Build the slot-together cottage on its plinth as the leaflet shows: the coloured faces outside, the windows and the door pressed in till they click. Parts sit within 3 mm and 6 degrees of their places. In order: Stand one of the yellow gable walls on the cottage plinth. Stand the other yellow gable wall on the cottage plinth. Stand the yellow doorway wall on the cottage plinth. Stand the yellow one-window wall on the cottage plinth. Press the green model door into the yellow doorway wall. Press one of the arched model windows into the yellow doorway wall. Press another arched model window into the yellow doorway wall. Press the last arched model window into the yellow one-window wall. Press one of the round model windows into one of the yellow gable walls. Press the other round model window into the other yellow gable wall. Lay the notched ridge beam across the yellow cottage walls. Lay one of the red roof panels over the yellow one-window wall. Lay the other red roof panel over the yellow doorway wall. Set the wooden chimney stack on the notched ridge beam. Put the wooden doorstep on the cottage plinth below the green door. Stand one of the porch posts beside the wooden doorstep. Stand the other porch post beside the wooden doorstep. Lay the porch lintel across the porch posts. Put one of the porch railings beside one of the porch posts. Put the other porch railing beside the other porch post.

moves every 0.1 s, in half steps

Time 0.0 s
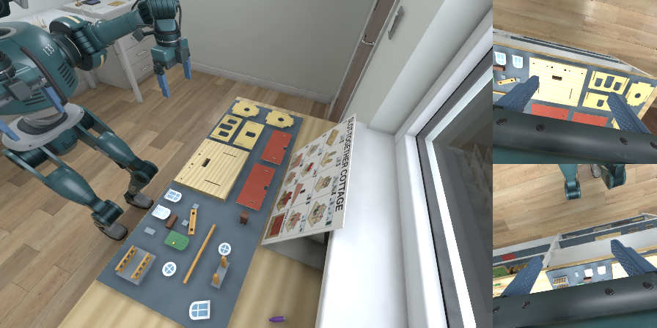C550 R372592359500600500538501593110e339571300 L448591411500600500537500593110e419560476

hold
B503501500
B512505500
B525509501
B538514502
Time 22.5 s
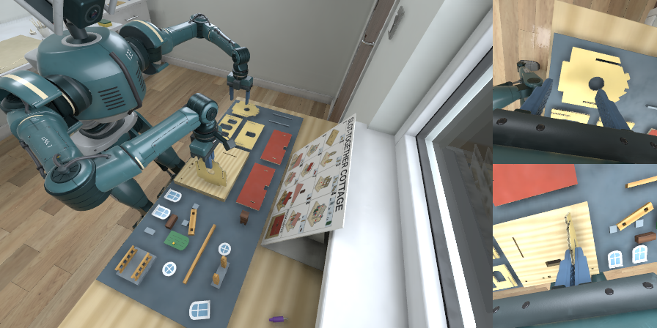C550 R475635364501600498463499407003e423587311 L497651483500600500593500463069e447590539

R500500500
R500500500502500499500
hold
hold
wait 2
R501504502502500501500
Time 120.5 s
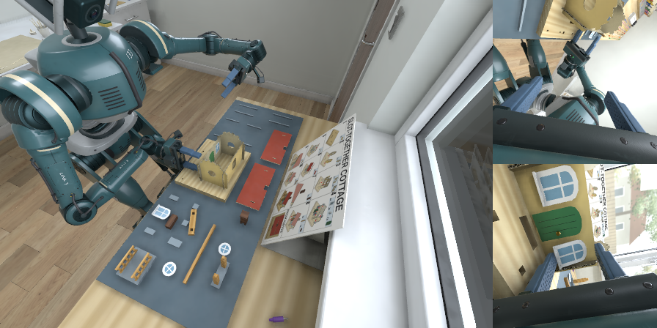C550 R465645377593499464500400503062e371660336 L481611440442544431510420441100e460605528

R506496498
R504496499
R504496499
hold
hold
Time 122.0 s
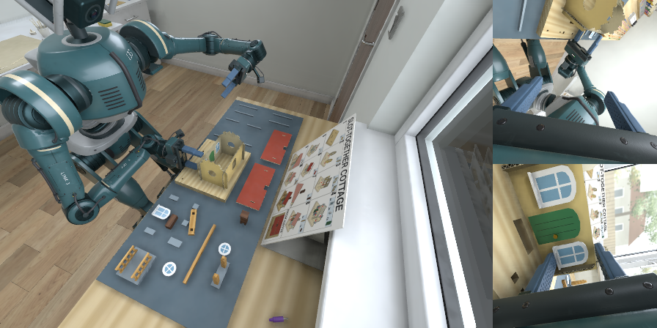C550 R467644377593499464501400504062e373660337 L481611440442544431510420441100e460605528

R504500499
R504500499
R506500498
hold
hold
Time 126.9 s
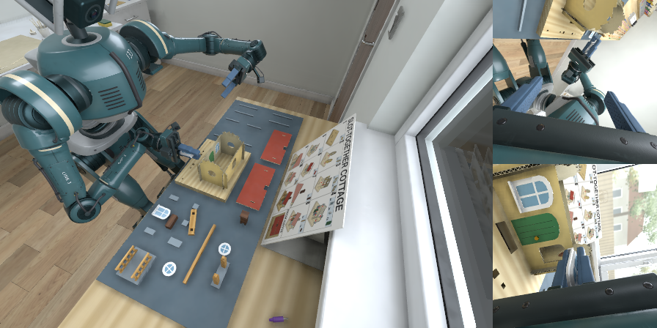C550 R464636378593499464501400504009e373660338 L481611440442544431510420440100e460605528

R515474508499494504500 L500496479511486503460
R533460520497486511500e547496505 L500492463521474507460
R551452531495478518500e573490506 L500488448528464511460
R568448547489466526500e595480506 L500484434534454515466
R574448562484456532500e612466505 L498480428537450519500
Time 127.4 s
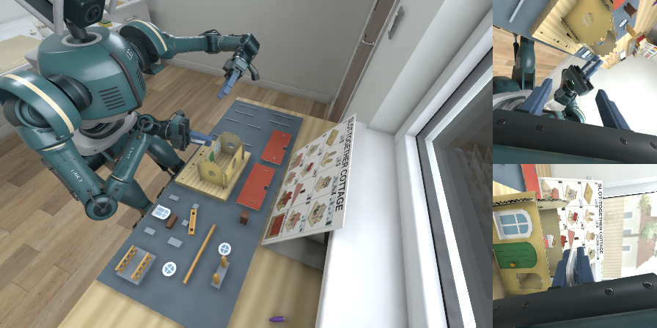C550 R476625386598513482515402512009e388658340 L481609427459556428537438431066e462602526

R569456572478448538500e621450501 L497482430535452519500
R557468575470442542500e618436499 L497484440530458518500
R533482572463442546500e605428497 L499490459521468515500
R509492562461444545500e589426497 L499494473513478511500
R489504547462450540500 L499496488
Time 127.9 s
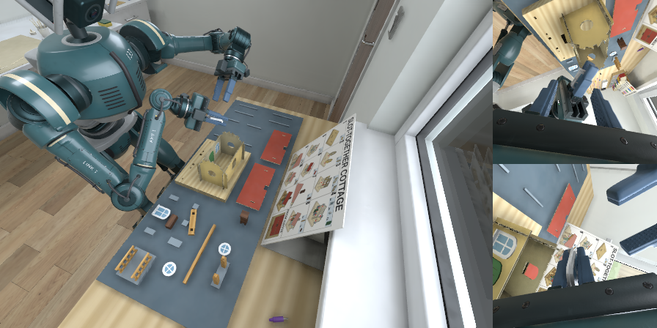C550 R486619402587546516534419547009e416642340 L480606415472566430563458435054e470598518

R478510533464458535500 L499498496502496501500
R477510521474470526500 L500500500
R482506511482480518500
R491504505493490510500
hold
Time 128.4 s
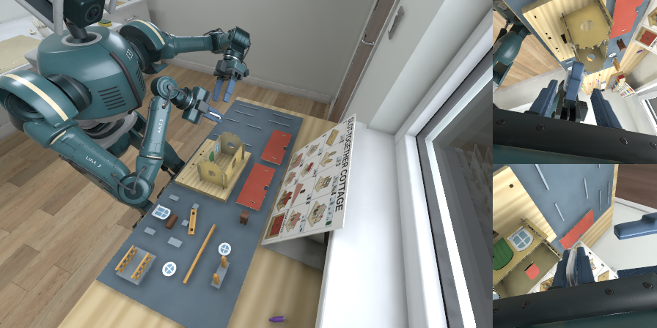C550 R482620407570567524534439571009e424634341 L480605415473567431564459435054e471598517

R500500500500500500500
R500500500
hold
L499502498
L496512487500502500500
L490524474
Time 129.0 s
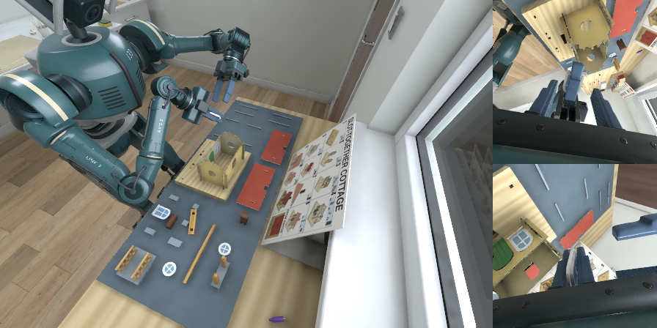C550 R482620407570567524534439571009e424634341 L480606414473567431564459435054e471599517

L485536463
L482542459
L484534467
L490520480
L497508490500500500500
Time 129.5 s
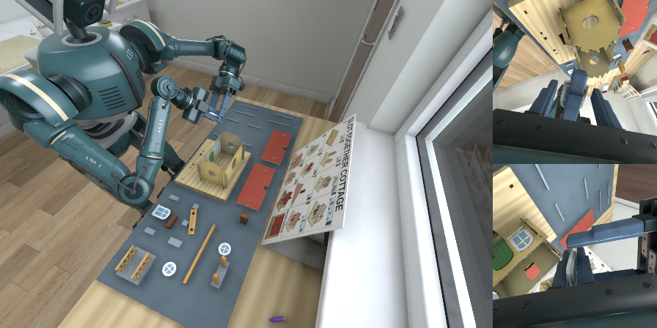C550 R482621407570567524534439571009e424634341 L476614405473567431564459435054e473603512

L499502498
hold
hold
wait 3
L501500502502500499478
hold
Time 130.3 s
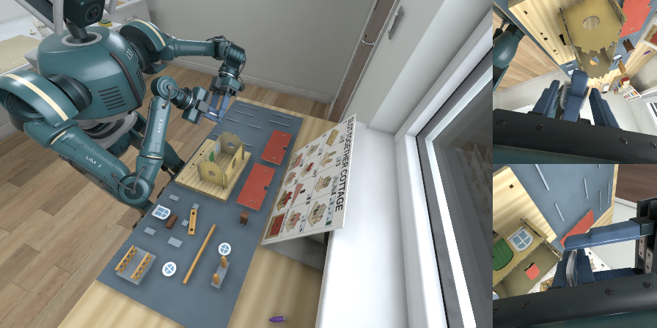C550 R482621407570567524534439571009e424634341 L476615405473567431563459434044e474603511

hold
hold
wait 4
R500500500500500500517
hold
hold
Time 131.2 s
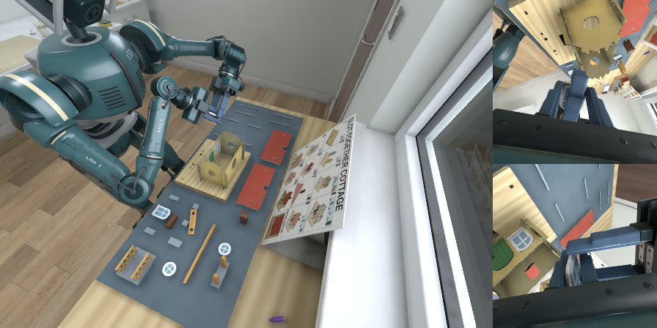C550 R482621407570567524534439571020e424634341 L476615405473568432563459434038e474603511

R500500500
hold
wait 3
R498496499
R491490496
R479482493
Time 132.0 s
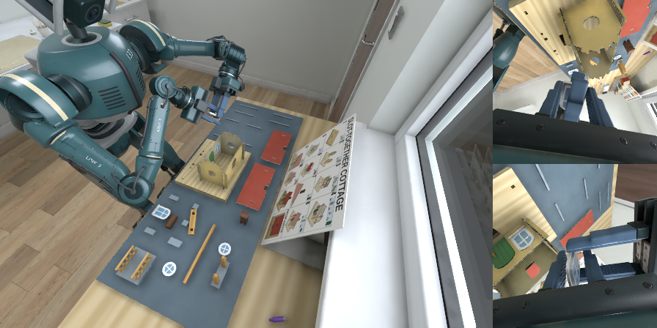C550 R480619407570567524534439571026e424634341 L476615405473567431563459434038e474603511

R469472488
R459462487e515476485
R451456487501498502500e521456471
R449464496503490503539e514454463
R449480511510478505500e499472461
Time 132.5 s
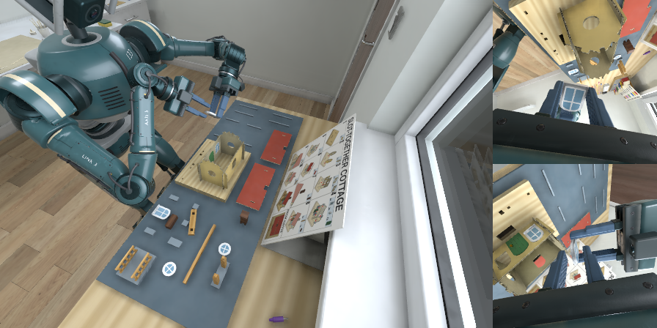C550 R469610405568567529531438572030e428626336 L476615405473567431563459434038e474603511

R453502530517464508500e478506467 L500502500499502502500
R456522548526450509500 L502502499496502509500
R458530558536442508500 L501504502496504522500
R459526560545442506500 L501506504495506535500
R467512551554452499500 L502508506492508546500
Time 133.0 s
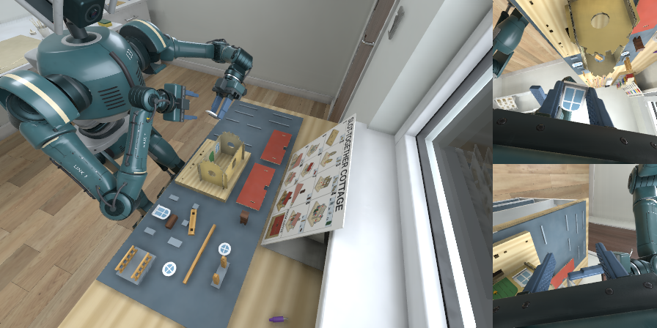C550 R458615416544558569507422562065e415638331 L476616406461561431567467433038e473606511

R475498536562464491500 L502510508491510557500
R491490513568480484500 L502508508492512559500e500534479
R509486487570500484500 L504506507494510552500e502528479
R526490459566520483500 L504504505495508541500e501522483
R538502437558536485500 L502504506498506528500
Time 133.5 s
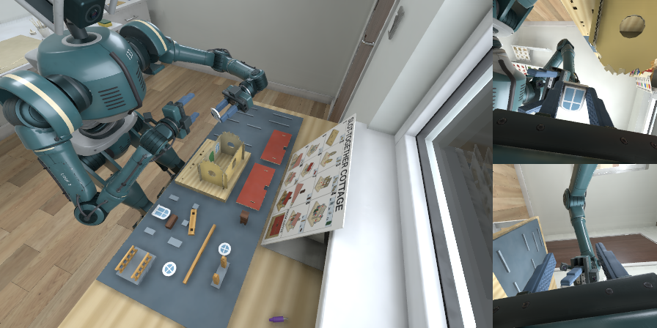C550 R458613416542498591488401503065e385657335 L477617408432529433569497428038e473614506

R545516425547544491500 L501502502498504515500
R544526421536546494500
R536526431524540497500 L500500500501500502500
R525522451516530499500
R515514473508518500500
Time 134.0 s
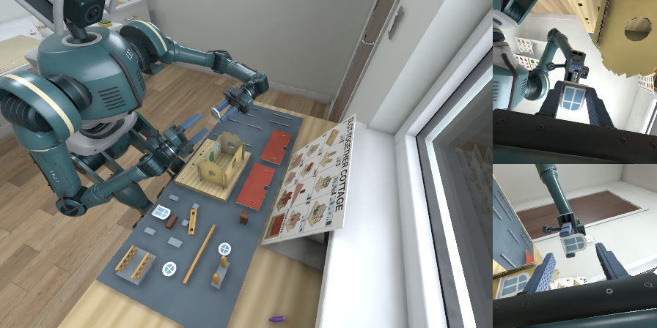C550 R467618399569475568482403482065e363663345 L477617408430526434569500427038e473615505

hold
R501500498500502500500
hold
hold
R510494514
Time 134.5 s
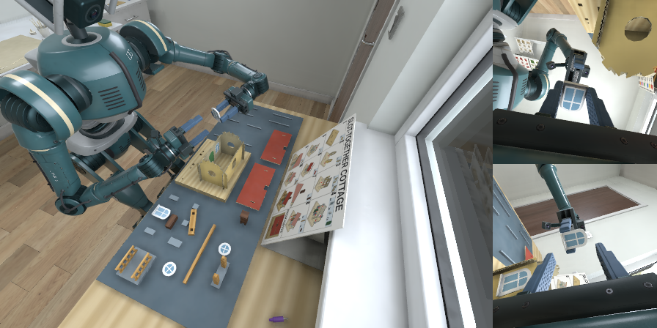C550 R468619398570475567482403483065e362663346 L477617408430526434569500427038e473615505

R523488529502500499500
R536484539
R539484543
R533486534e541504534
R520492519
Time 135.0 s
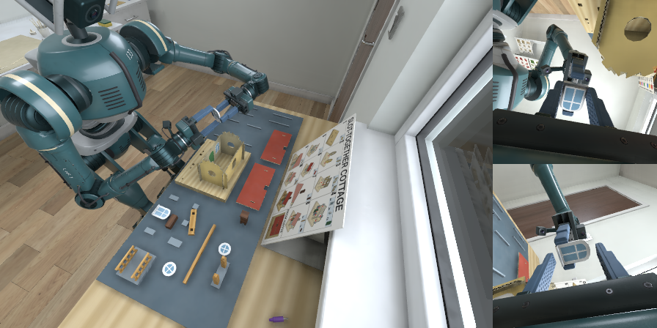C550 R476615408570474567481404482065e373664353 L477617408430526434569500427038e473615505

R509498508
hold
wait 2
R502500499
R502500499498500501500
hold
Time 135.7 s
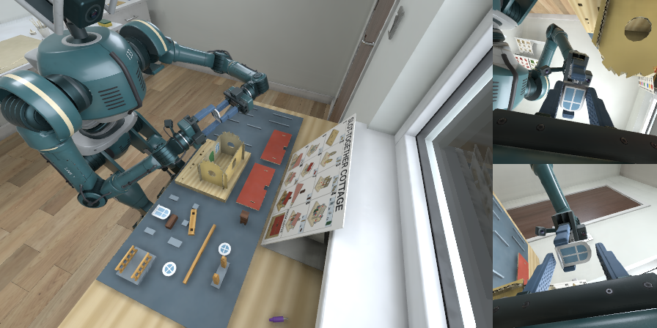C550 R477615408570474567481403482065e375664354 L477618408430526434569500427038e473615505

hold
hold
R500500500500500500482
hold
hold
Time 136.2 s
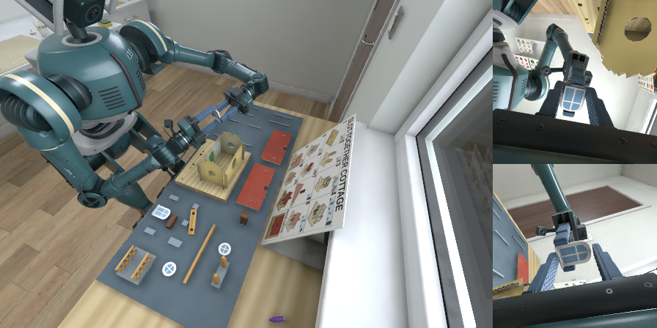C550 R477615408570475567481403483051e375664354 L477617408430526434569500427038e473615505

hold
hold
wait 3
R500500500500500500514
R500500500500500500505
hold
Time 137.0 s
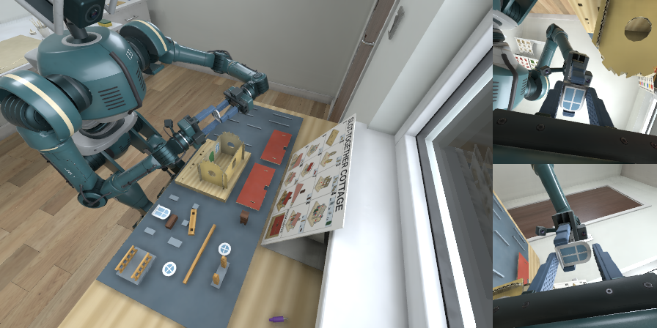C550 R477615408570475567481403483055e375664354 L477618408430526434569500427038e473615505

hold
hold
R501500502
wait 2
R502500499500500500492
hold
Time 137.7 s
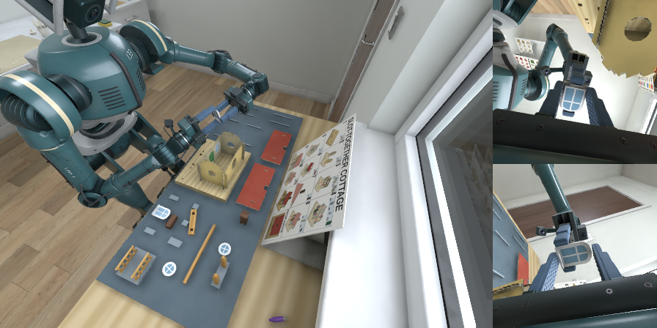C550 R477615408570475567481403483051e375664354 L477618408430526434569500427038e473615505

hold
hold
R500500500500500500496
hold
hold
L500500500500500500516
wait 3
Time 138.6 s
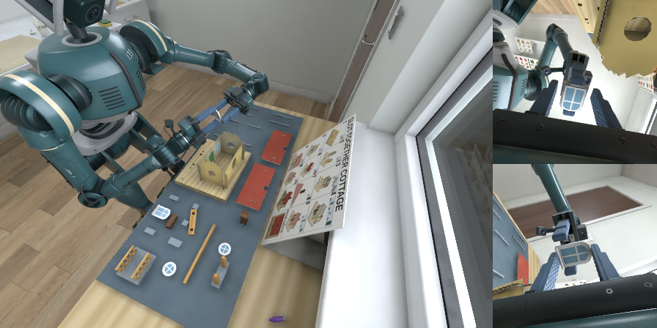C550 R477615408570475567481403483050e375664354 L477617408430526434569500427053e473615505

hold
hold
L503500503
L509496510
L519492524
L526488540
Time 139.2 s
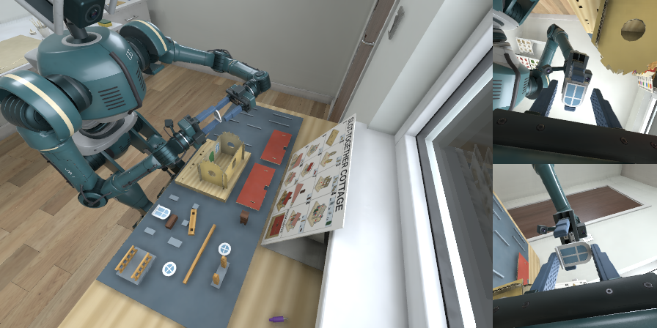C550 R477615408570475567481403483050e375664354 L480616411430526434569500427054e473614506

Re503496480 L524488539
R500498500e513488442 L512494521
Re521478415
Re525470412
Re523468422
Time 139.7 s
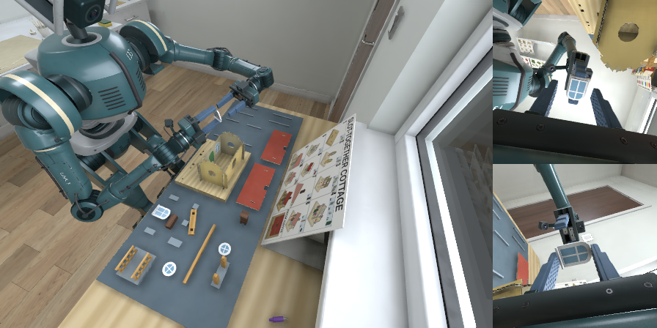C550 R477615408570475567482403483050e379660340 L482615415430526434569500427054e472613508

Re523468435
Re520472448
Re518476462
Re514480471
Re512484478 L500498500
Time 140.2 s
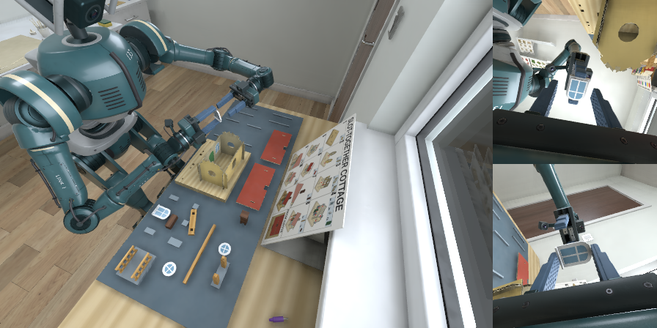C550 R477615408570475567482403483050e383653327 L482615415430526434569500427054e472613508

Re510486483
R501500502e507490488 L500498506
R499508511493500506500e505496496 L505492540
R494522523485498515500 L508484579
R487538535476498526500 L501480598
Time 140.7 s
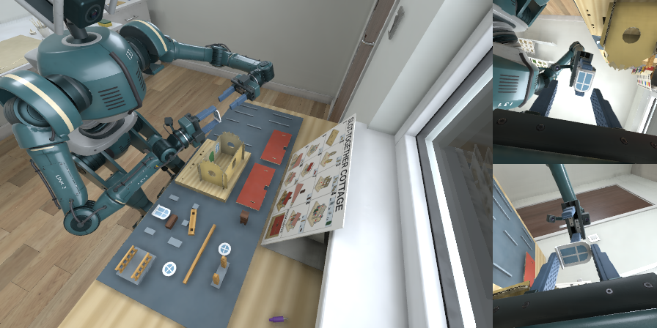C550 R477618411571484569488401489050e385652325 L483613426430526433569500428054e470611513

R484554540467500537500 L491482592
R482566530457508546500 L489486570
R481568512452518549500e525520557 L494490545
R482558482455534546500e527516559 L496496522
R486542452459550537500e528514561
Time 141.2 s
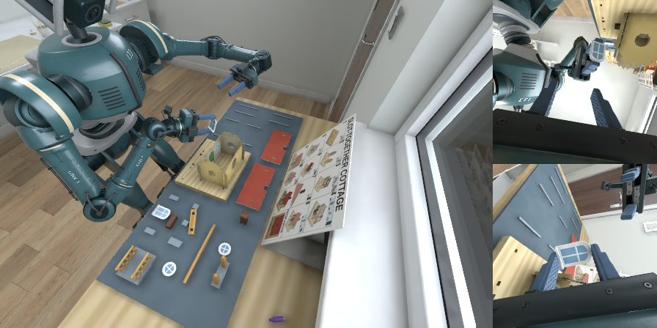C550 R472633414577537552529407523050e389657339 L482610439430526434569500427054e463607523

R489520426467562522500e515514558
R489504412473570508500e502514549
R486498406485572490500e474516532
R482500407493570475500e444518514 Le501494502
R476516415501564460500e406518492
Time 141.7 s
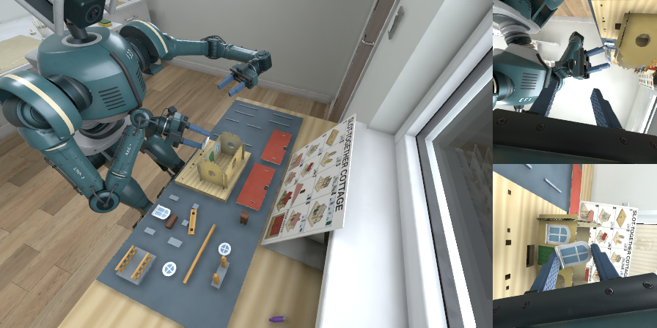C550 R468634391593537492537408514050e385661349 L482610439430526434569500427054e463607523

R471534427506556450500e399508467
R467548445508542450500e424494445
R471550458508530454500e461486443
R480540473507520467500e485488461
R489524482504512478500e496492480
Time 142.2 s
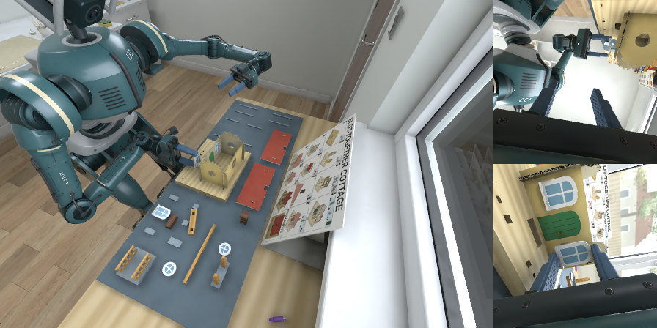C550 R461644380594504466505400501050e369660338 L482610439430526434569500427054e463607524

R503510489e498498494
R512504492e497502503
R509502495502500499500
R504500499
hold
hold
